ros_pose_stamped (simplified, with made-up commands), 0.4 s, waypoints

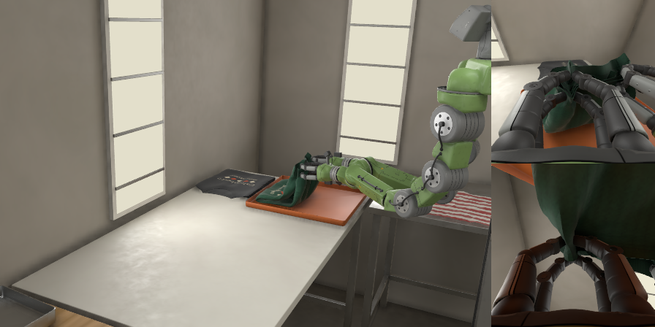R 655 -295 167, 96 -24 -12, 24 97 -3, 4, tips 18 -14 145, 18 5 142, -18 5 147, -18 -4 147. L 655 -169 167, 93 -36 -12, -36 -93 4, 0, tips 19 4 146, 18 -11 147, -18 -16 143, -18 3 145. Base. Camera 21 1792 779, 40 -87 -28, -90 -43 3
right_pose: {position: {x: 0.6554, y: -0.2946, z: 0.1668}, orientation: {x: 0.080, y: 0.744, z: -0.089, w: 0.658}}
right_gripper: {position: 0.0037}
right_thumb: {thumb_x: 0.0181, thumb_y: -0.0143, thumb_z: 0.1449}
right_index: {index_x: 0.0184, index_y: 0.0054, index_z: 0.1423}
right_middle: {middle_x: -0.0184, middle_y: 0.0046, middle_z: 0.1465}
right_ring: {ring_x: -0.0184, ring_y: -0.0043, ring_z: 0.1469}
left_pose: {position: {x: 0.6548, y: -0.1685, z: 0.1671}, orientation: {x: 0.739, y: -0.123, z: 0.649, w: 0.134}}
left_gripper: {position: 0.0000}
left_thumb: {thumb_x: 0.0187, thumb_y: 0.0042, thumb_z: 0.1465}
left_index: {index_x: 0.0184, index_y: -0.0110, index_z: 0.1474}
left_middle: {middle_x: -0.0184, middle_y: -0.0157, middle_z: 0.1429}
left_ring: {ring_x: -0.0184, ring_y: 0.0030, ring_z: 0.1452}
base: {forward: 0.0000, left: 0.0000, turn_left: 0.000}

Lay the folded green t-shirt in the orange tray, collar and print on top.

right_pose: {position: {x: 0.6296, y: -0.2957, z: 0.1468}, orientation: {x: 0.081, y: 0.743, z: -0.090, w: 0.659}}
right_gripper: {position: 0.0000}
right_thumb: {thumb_x: 0.0185, thumb_y: 0.0139, thumb_z: 0.1282}
right_index: {index_x: 0.0184, index_y: -0.0292, index_z: 0.1167}
right_middle: {middle_x: -0.0184, middle_y: -0.0395, middle_z: 0.1092}
right_ring: {ring_x: -0.0184, ring_y: 0.0401, ring_z: 0.1085}
left_pose: {position: {x: 0.6293, y: -0.1681, z: 0.1466}, orientation: {x: 0.738, y: -0.123, z: 0.650, w: 0.134}}
left_thumb: {thumb_x: 0.0181, thumb_y: -0.0289, thumb_z: 0.1222}
left_index: {index_x: 0.0184, index_y: 0.0374, index_z: 0.1092}
left_middle: {middle_x: -0.0184, middle_y: 0.0201, middle_z: 0.1216}
left_ring: {ring_x: -0.0184, ring_y: -0.0360, ring_z: 0.1122}
base: {forward: 0.0000, left: -0.0001, turn_left: 0.000}
